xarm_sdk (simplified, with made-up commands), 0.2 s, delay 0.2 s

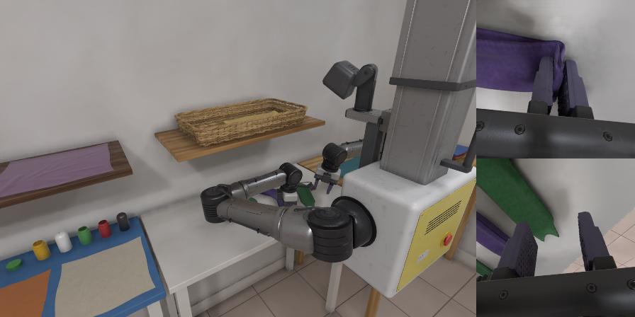R 383 -140 71, 18 9 -98, -80 -57 -19, 46. L 411 31 15, 7 -4 -100, -87 49 -8, 10. Base. Camera -268 648 664, 79 -45 -41, -51 -86 -4
right.set_servo_cartesian([383.3, -140.3, 71.2, -168.8, -1.8, -55.1])
right.set_gripper_position(414)
left.set_servo_cartesian([411.5, 31.2, 15.4, -175.4, 0.2, -119.7])
left.set_gripper_position(91)
base.move(0.0, 0.0, 0.0)

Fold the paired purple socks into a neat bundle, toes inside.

right.set_servo_cartesian([383.0, -140.3, 71.2, -168.8, -1.8, -55.1])
left.set_servo_cartesian([410.3, 31.2, 13.5, -175.9, 0.4, -119.7])
left.set_gripper_position(48)
base.move(0.0, 0.2, 0.0)
